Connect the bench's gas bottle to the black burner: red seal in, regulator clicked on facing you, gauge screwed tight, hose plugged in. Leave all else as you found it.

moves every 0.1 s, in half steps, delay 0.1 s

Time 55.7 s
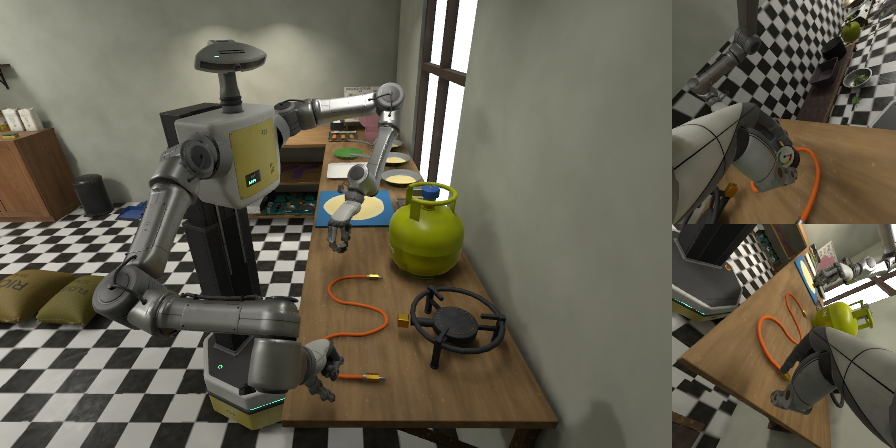C530 R493664360540591496510500599017t515527634i516574636m507547580r489544571e396613374 L501652477505598480558513580030t515474634i526428635m507427635r489454560e545556570

L576430428478452498500t503471490i498515495m499513495
L581426439480450499500t503470490m499514495
L587424449482448499500t503470490e498476501
L593422463483448502500t503470490e494466500
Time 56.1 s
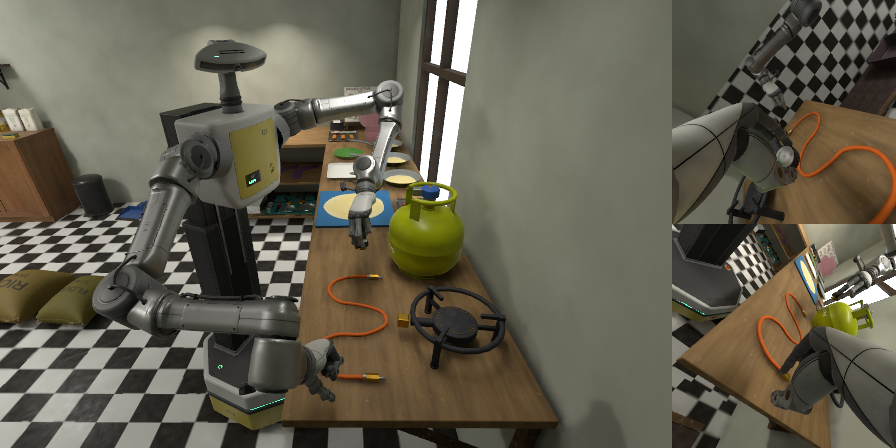C530 R493664360540591496510500599017t515527634i516574636m507547580r489544571e396613374 L520634459516594469523527593029t515473634i526428635m506427635r489453560e544552571

L600422478485446502500t502471491
L604422493488442505500t502472491i498514496m500513495
L601422509492440508500t502473491m500512495
L602426528495440511500t502475492i498513496e478430506
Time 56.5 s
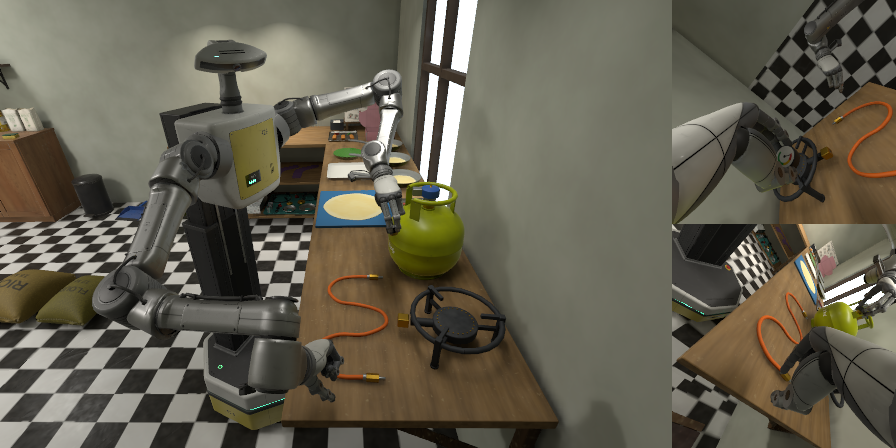C530 R493664360540591496510500599017t515527634i516574636m507547580r489544571e396613374 L539620454524592468489535593029t515473634i526428635m506427635r489453560e542544572

L599430546498438514500t502476493i498512497m500511496
L592434565503438518500t502476493
L582440585508440523500t502476493e456410517
L567446602511442526500t502477493e450412524
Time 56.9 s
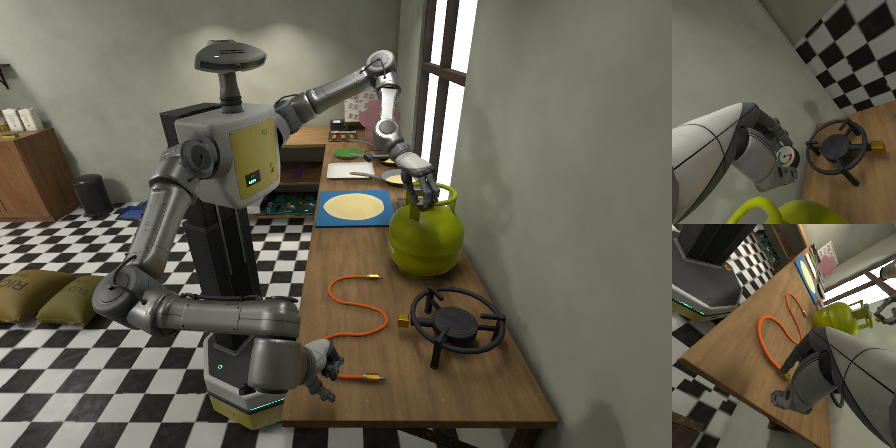C530 R493664360540591496510500599017t515527634i516574636m507547580r489544571e396613374 L560605463525594478446533578030t515473634i526428636m507427635r489453560e536528575

L549452609515446529500t502477493e454430533
L528462607517456530500t502477493e463454537
L515472595515466527500t502476493i498513496e473472536
L508494569511476520500t502475493
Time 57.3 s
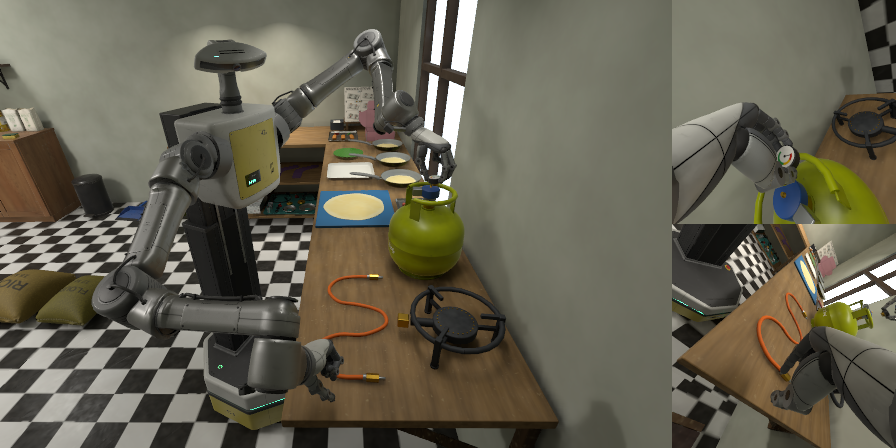C530 R493664360540591496510500599017t515527634i516574636m507547580r489544571e396613374 L571596485510599493416512553029t515473634i526428636m507427635r489453560e527514584

L503512540508486510500t502475493
L501514519t502475492
Lt502475492
L499500504502500501500t502475492
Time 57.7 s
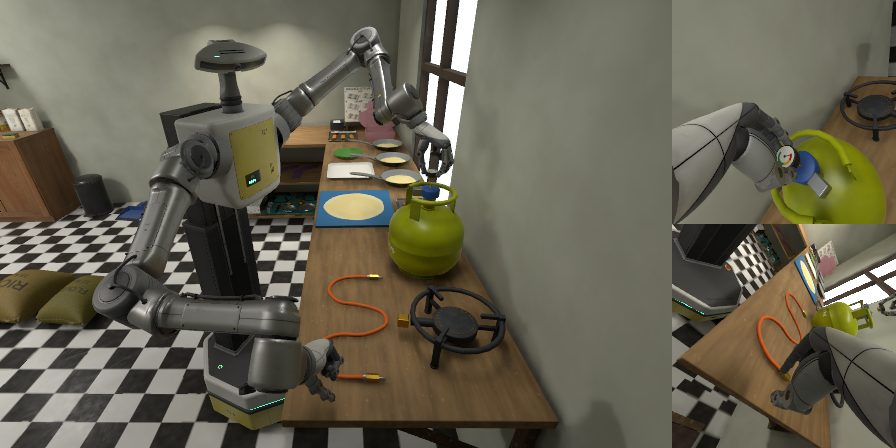C530 R493664360540591496510500599017t515527634i516574636m507547580r489544571e396613374 L571596495500600499410501543029t515473634i526428636m507427635r489453560e525512588

Lt502473492i497513496m499512496
Lt502473491
L499500504t502473491m500513495
L499508502t502473491
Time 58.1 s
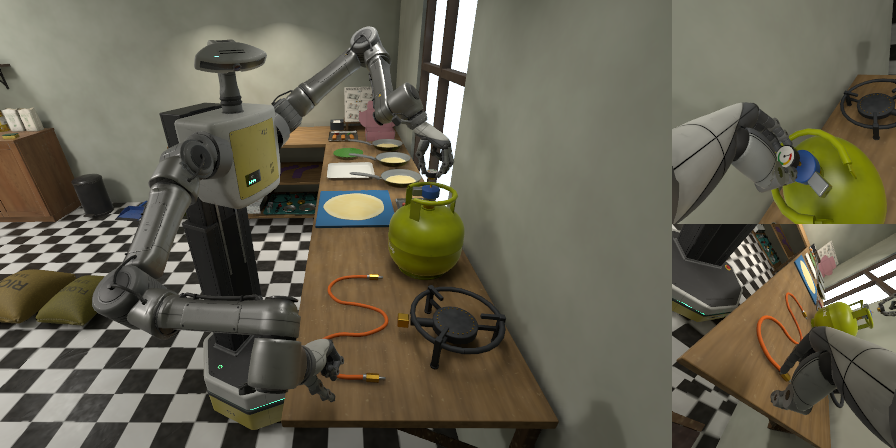C530 R493664360540591496510500599017t515527634i516574636m507547580r489544571e396613374 L571596495500600500410500543029t515473634i525428636m506427635r489453560e525512588

L499518502498500499500t502473491i498514495
L499522502t502473491
L499518504t502473491
L499514504t502471491i498515496m499514495
